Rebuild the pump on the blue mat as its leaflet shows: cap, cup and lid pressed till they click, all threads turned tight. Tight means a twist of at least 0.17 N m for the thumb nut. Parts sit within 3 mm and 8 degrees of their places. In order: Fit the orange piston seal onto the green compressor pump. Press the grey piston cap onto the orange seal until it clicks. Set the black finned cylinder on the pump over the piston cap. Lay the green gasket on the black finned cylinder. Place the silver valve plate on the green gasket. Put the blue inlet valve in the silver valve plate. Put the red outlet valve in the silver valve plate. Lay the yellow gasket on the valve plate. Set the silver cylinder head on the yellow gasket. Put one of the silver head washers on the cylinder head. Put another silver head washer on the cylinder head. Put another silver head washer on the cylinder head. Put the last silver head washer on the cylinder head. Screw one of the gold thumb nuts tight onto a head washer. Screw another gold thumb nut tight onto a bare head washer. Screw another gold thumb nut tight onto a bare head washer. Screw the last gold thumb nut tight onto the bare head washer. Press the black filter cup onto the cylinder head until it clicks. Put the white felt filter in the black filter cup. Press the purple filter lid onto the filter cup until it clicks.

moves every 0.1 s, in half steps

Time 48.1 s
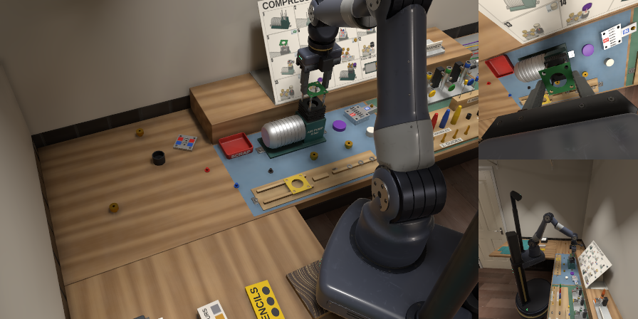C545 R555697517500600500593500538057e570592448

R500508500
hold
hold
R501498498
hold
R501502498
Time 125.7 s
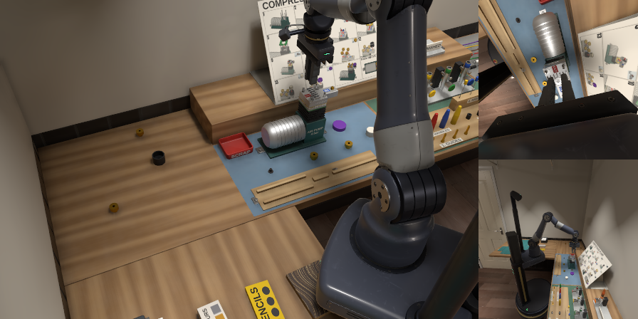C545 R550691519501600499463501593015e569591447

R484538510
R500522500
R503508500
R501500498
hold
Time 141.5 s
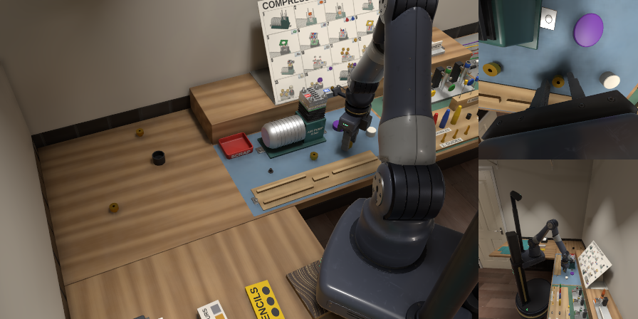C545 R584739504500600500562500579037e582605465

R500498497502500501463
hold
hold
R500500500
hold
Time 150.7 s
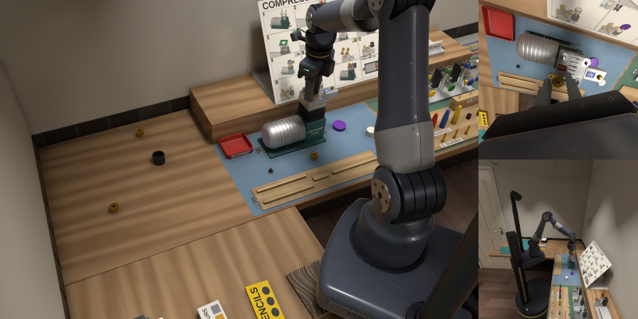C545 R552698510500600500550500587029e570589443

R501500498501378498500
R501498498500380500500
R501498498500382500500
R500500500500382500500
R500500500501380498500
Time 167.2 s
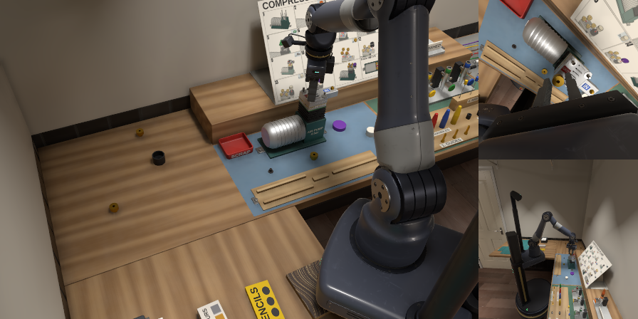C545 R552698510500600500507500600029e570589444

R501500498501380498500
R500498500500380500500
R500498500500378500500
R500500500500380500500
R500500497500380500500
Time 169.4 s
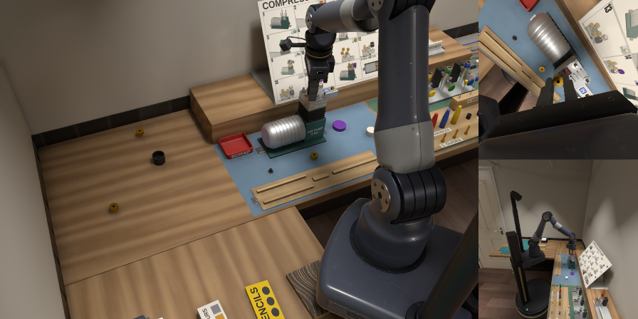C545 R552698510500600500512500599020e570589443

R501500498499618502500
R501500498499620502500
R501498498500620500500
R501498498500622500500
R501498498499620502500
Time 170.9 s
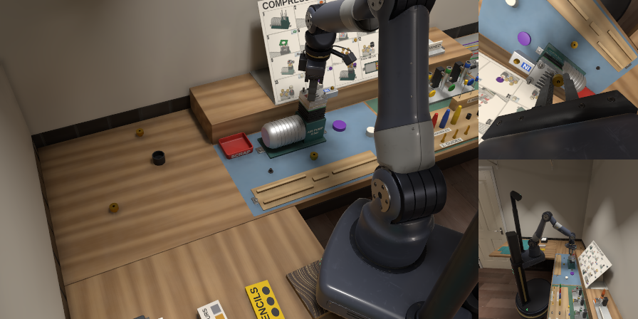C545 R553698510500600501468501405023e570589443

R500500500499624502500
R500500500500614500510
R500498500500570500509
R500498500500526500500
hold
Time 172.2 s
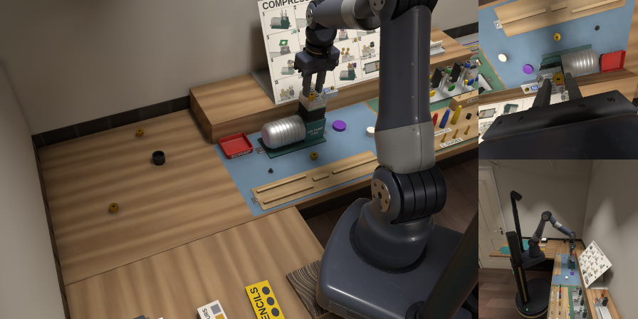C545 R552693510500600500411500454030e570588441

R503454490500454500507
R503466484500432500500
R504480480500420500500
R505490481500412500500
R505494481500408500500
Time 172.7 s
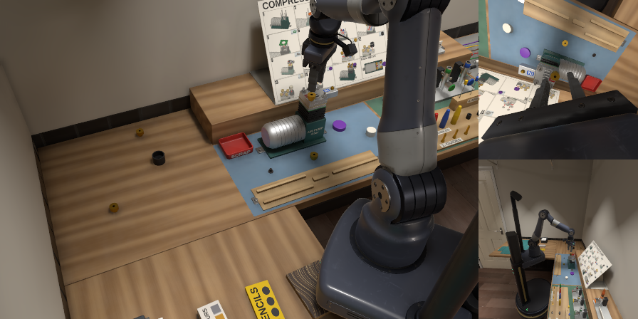C545 R553686506500600500456500410037e572585435

R505496478500404500500
R506498477500402500500
R505500478500402500500
R505502478500400500500
R505504478500402500500
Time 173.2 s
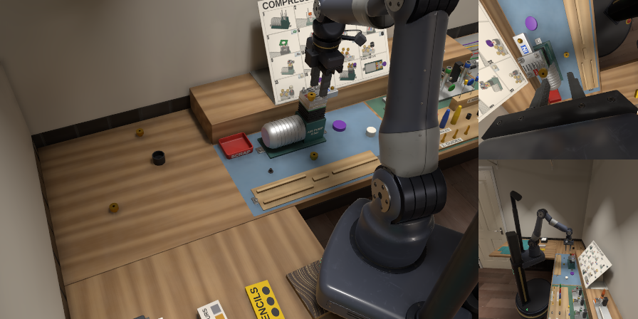C545 R554685501500600500544500410037e573583430

R506508479501406498500
R505514481501410498500
R504520480500412500500
R504528483500416500500
R504538485500422500500
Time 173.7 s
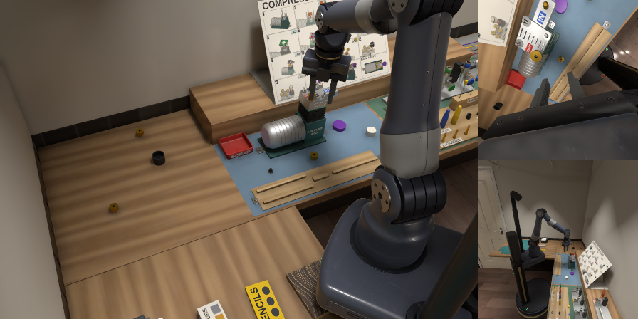C545 R556690495500600500596500473037e573582428

R504552485500432500500
R503562487500444500500
R502566491500460500500
R501564496500476500500
R501560498
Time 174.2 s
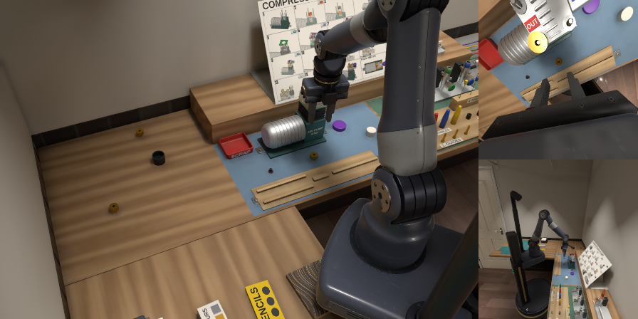C545 R556706493500600500598500519037e571586437

R501558498
R501556498501500498500
R500556500
R500556500
R500554500
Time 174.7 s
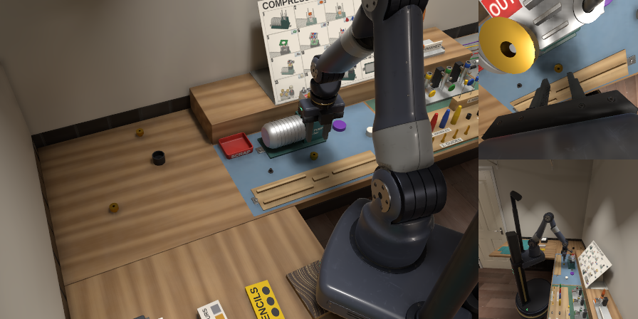C545 R556721493501600500598499520037e568592448

R500548500
R500538500
R501522498
hold
hold
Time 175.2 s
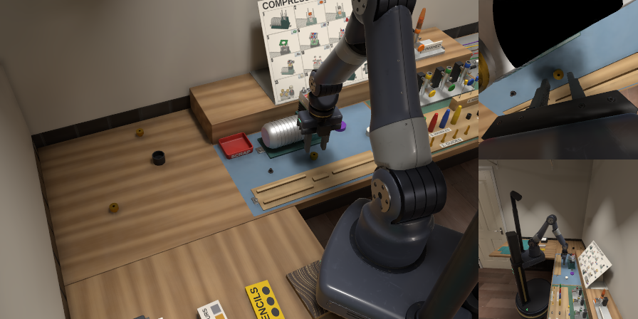C545 R556731492501600500598499520037e566597454

hold
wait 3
R502516501
R502532501499498502500
R502536501
R500530500
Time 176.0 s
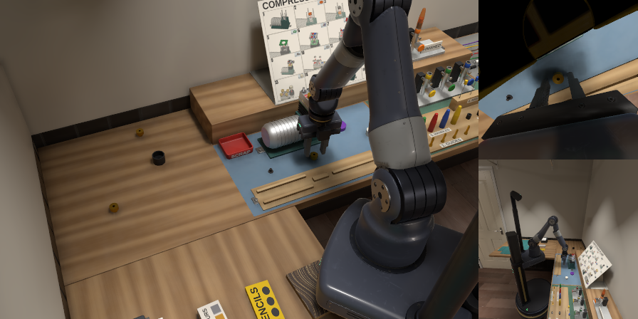C545 R557736493500600500598500521037e566600458

R500518500
R500504500
hold
R500498497500500500463
hold
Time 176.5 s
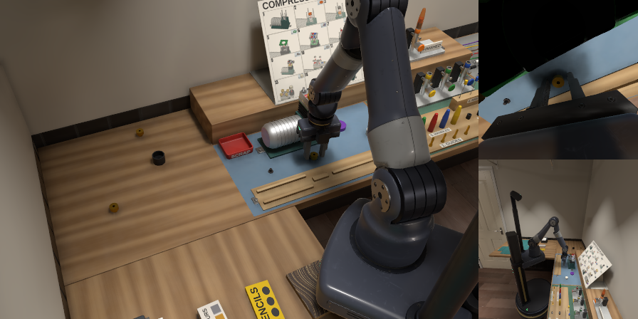C545 R556738493500600500598500521032e565602460

R501500498
hold
hold
hold
R500480500
R501458498
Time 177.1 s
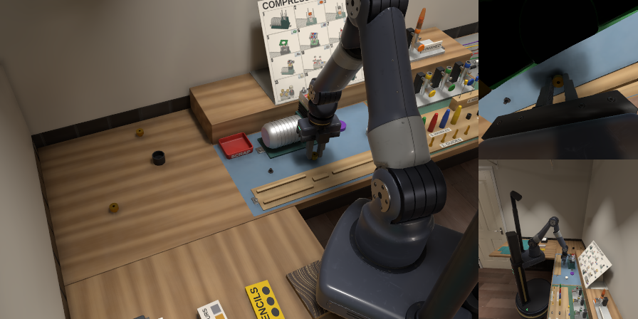C545 R557738493500600499598500521021e565601459

R501440498
R501432498
R500426500
R500424500500498500500
R500424503500490500500
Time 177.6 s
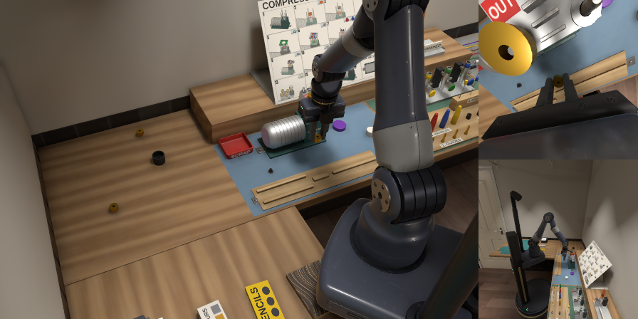C545 R557719493500600500598500521021e569590445

R499420507500478500500
R500414513500462500500
R502412520500446500500
R503418528500424500500
R502428535500408500500
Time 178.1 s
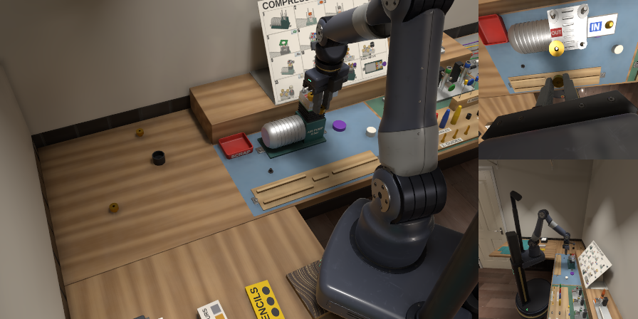C545 R557696497500600500580500560021e573584433

R502442538500400500500
R502454538500398500500
R502468538501398498500
R501476540503398500500
R501482540502396501500
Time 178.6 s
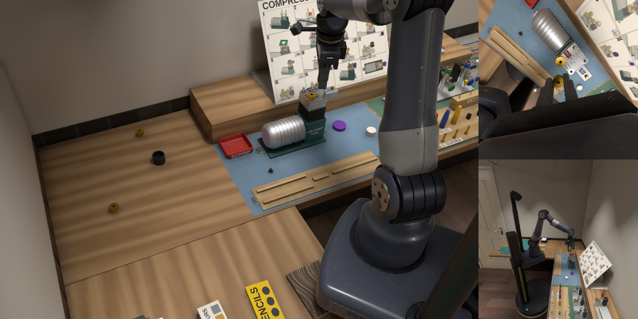C545 R557685507500600500507500600021e573585435

R502488538500398500500
R502494538501398498500
R502498538503398500500
R504502537502402501500
R503508534500406500500
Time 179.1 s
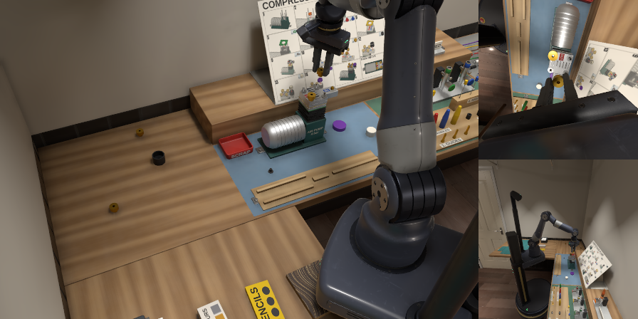C545 R558683519500600500417500556021e573589443

R502524530500416500500
R501536527503428500500
R502542517503458500500
R501538506500484500500
R500522500
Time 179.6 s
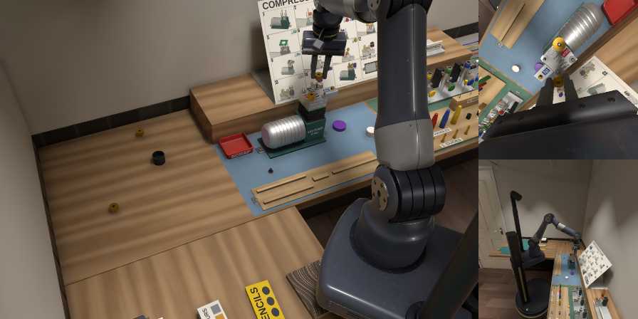C545 R558692525500600500400500508021e572594451

R500506497
hold
hold
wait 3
R500500497
R500504497
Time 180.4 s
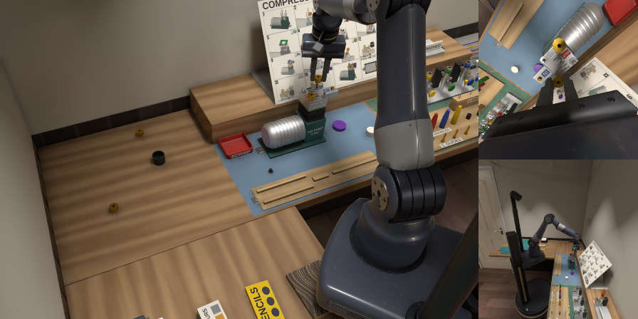C545 R558694524500600500400500508021e572594451

R500506497
R500508497
R501508498
R501508498
hold
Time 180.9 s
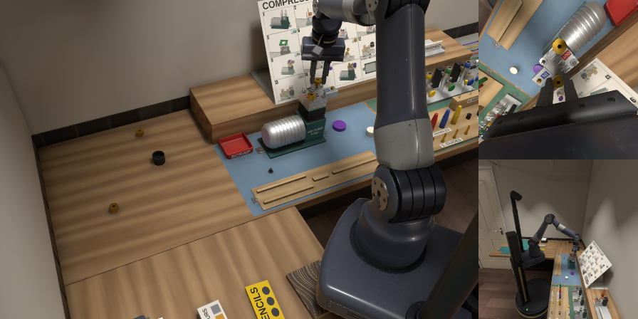C545 R558696524500600500400500508021e571594452

hold
hold
R500506500
R500510500502508501500
R500508497500550500500
R501502498500594500500
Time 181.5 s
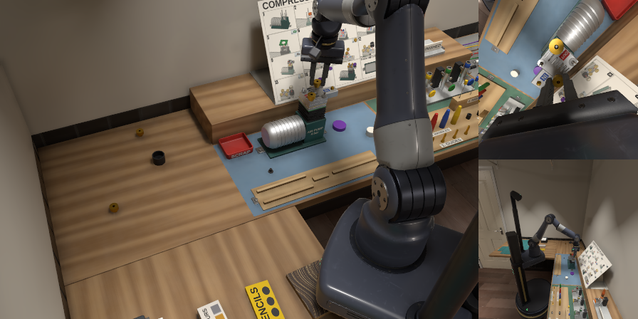C545 R558697524500600500403500523020e571595452

R501502498499614502500
R501502498499620502500
R501502498499622502500
R501502498497620500500
R501502498497620500500
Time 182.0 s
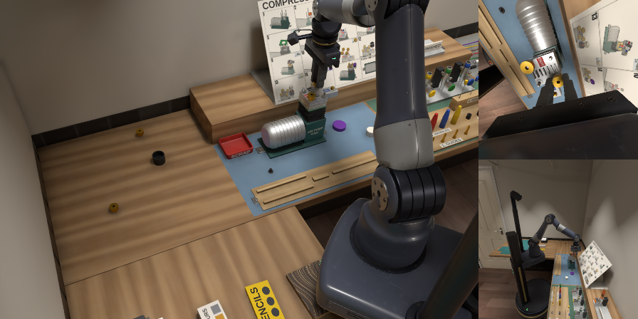C545 R558697524500600500476500597020e571595453

R503502497499620502500
R503502497499622502500
R503502497497622500500
R501502496497620500500
R501502496497620500500
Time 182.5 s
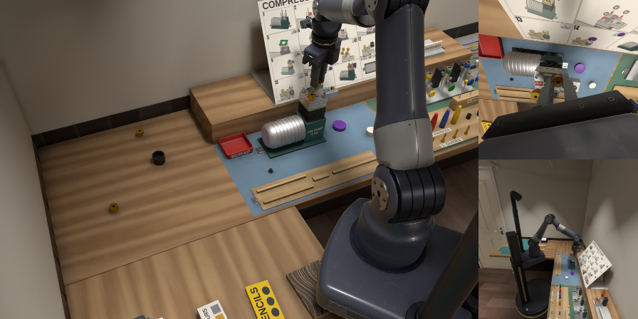C545 R558697525500600501577500564020e571594452

R501502496497620500500
R501502496499620502500
R501502496499620502500
R501502496497622503500
R501502496497620503500
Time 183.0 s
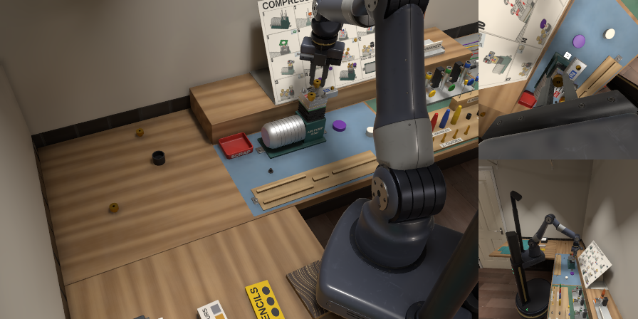C545 R558697525500600501592500460020e571595452

R501500496499622502500
R500500497499620502500
R500500497499622502500
R500500497499622502500
R500500497499620502500
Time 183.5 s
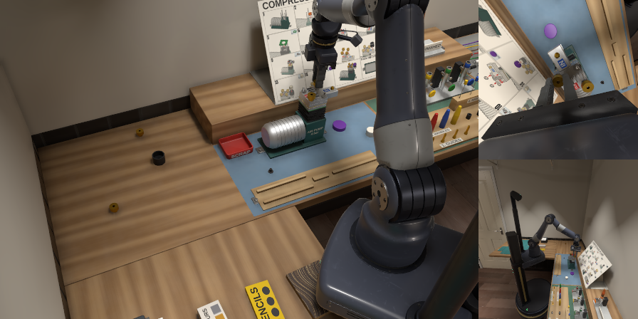C545 R558697524500600500502500400020e571595452

R500500497499618502500
R500500497499620502500
R500500497499620502500
R500500497499612502500
R500500497499570502500
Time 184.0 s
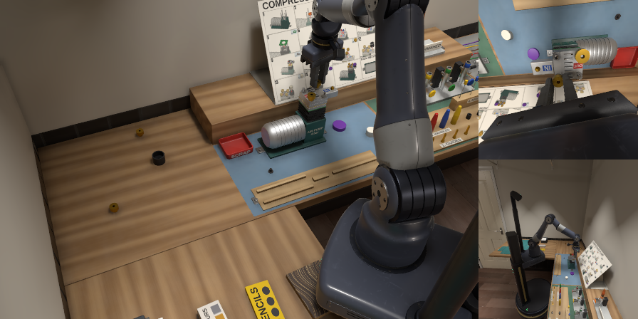C545 R558697524500600500418500443020e571595452

R500500497499526502500
hold
hold
R500500497500450500510
R500500497500400500509
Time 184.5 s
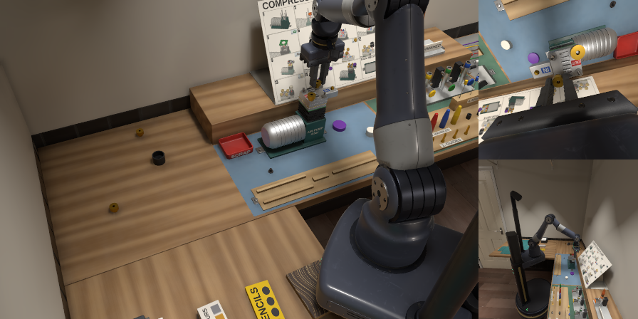C545 R558697524500600500414501449025e571595452

R500500500500380500500
R502498501500380500500
R501498498500380500500
R501498498500382500500
R501500498502382501500
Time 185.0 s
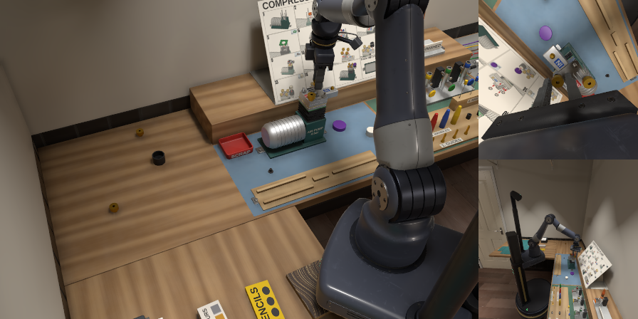C545 R558697524500600500508500400029e571595453

R500500500502380501500
R498498499501378498500
R500498497501380498500
R501498498500380500500
R501500498500380500500
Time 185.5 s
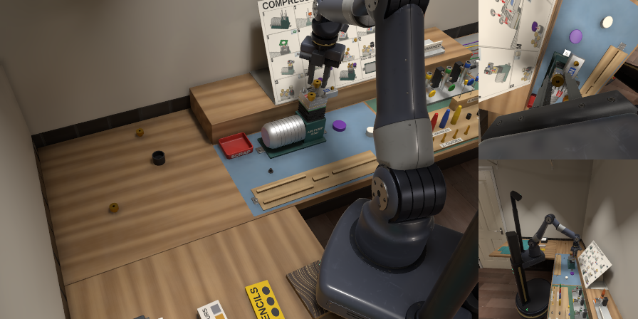C545 R558697524500600500589500454029e571595452

R500500500500380500500
R501500498501380498500
R501498498501380498500
R500498497500380500500
R498498499500380500500
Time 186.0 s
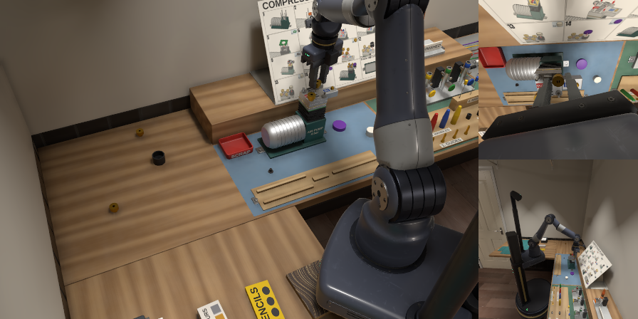C545 R558697524500600500573500569029e571595453

R500500500502380501500
R501500498502380501500
R501500498501380498500
R501498498501380498500
R501498498501380498500
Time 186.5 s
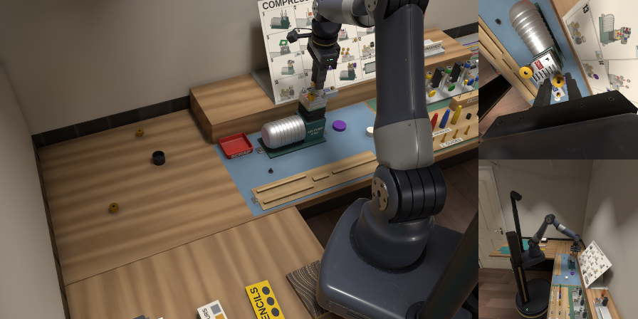C545 R558698524500600500481500598029e571595453

R501498498502378501500
R498500499500394500471
R500500500500480500500
R501498498500570500500
R501498498500614500500
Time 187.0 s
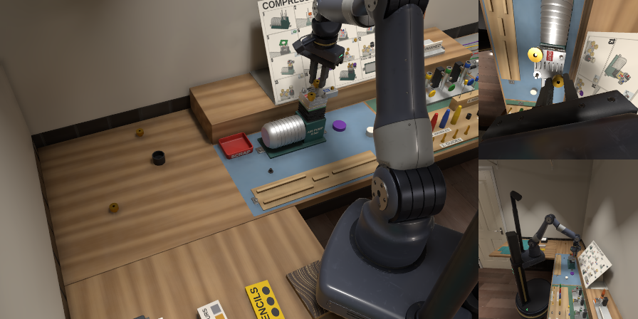C545 R558698524500600500427500568022e571595453

R501498498500620500500
R501498498500622500500
R500498497499620502500
R500498497499620502500
R501498496499620502500
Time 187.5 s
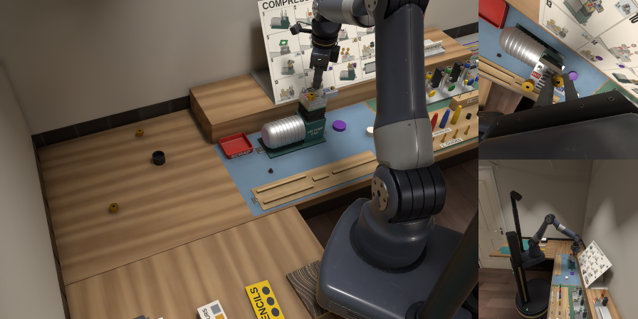C545 R558698524500600500540500592022e571595453

R501498496499620502500
R501498496499620502500
R501498496499620502500
R501498496497622503500
R501498496497622503500
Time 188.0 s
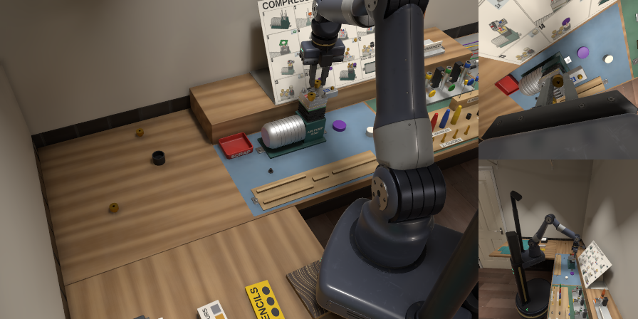C545 R558698525500600501599500515022e571595452

R500498497499620502500
R500498497499620502500
R500498497499620502500
R500498497499620502500
R500498497499620502500
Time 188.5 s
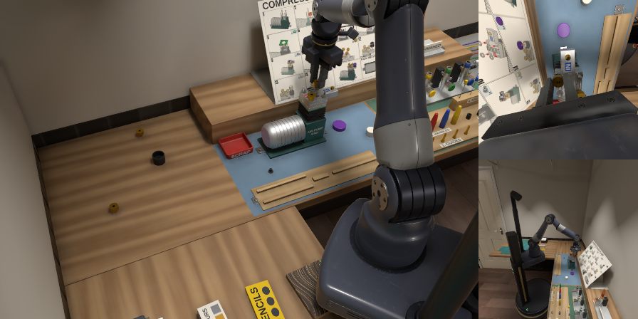C545 R558698524500600500546500411022e571595453

R500498497499620502500
R500498497499620502500
R500498497499620502500
R500498497499620502500
R500498497499622502500
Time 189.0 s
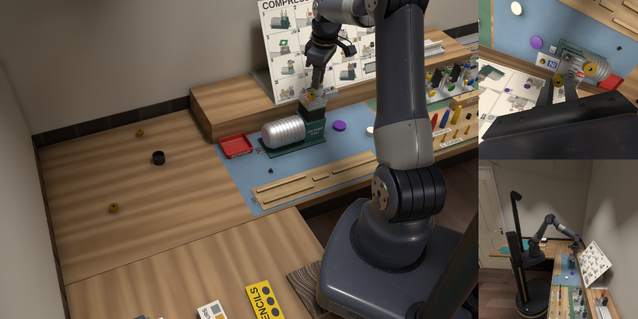C545 R558698524500600500441500419022e571595452

R500498497499614502500
R500498497499570502500
hold
hold
hold
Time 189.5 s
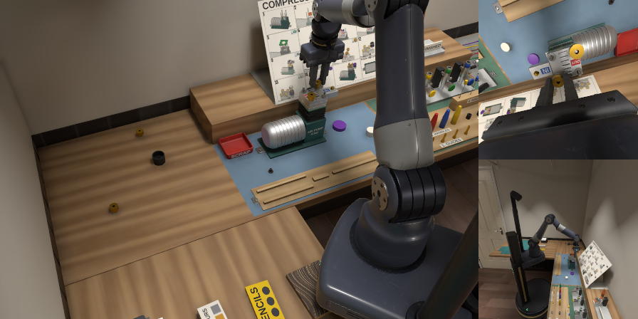C545 R558698524500600500408500461022e571595452

R500498497500450500510
R500498497500400500508
R501498498500382500500
R501498498500382500500
R501498498500380500500
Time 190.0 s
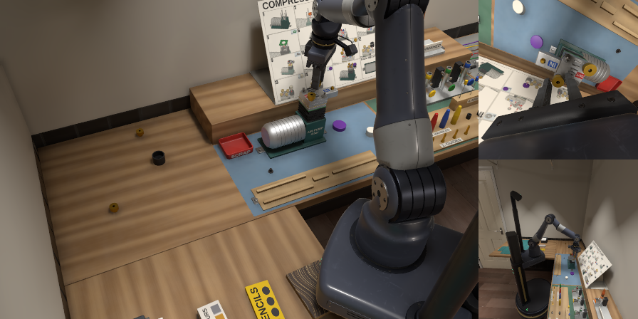C545 R558698524500600500454500411030e571595452

R500498500500378500500
R500500500500380500500
R501500498502380501500
R501500498502380501500
R501498498501380498500
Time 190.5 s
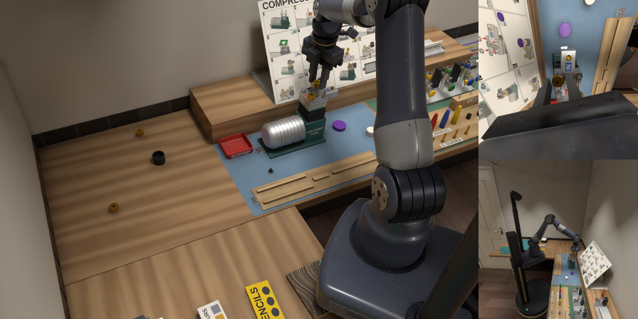C545 R558698524499600500569501427030e572595453

R501498498501380498500
R500498497500380500500
R500500497500382500500
R500500500503378500500
R500500500503380500500
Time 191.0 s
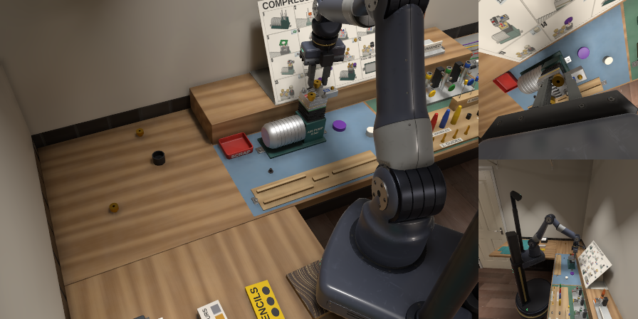C545 R558698524500600500595500530030e571595452

R501498498500380500500
R501498498500380500500
R501498498501378498500
R500500497501380498500
R498500499501380498500
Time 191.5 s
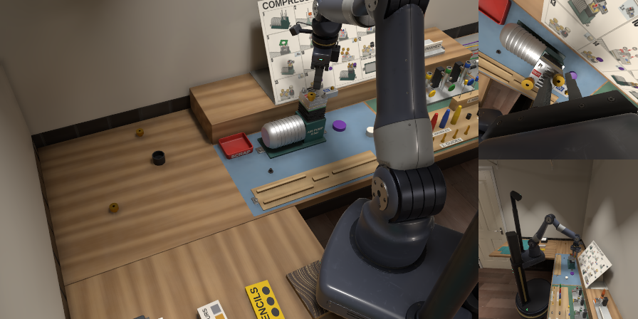C545 R558698524500600500513500599030e571595453

R500498500500382500500
R501498498500380500500
R501500498502380501500
R501500498502396501470
R501498498500478500500
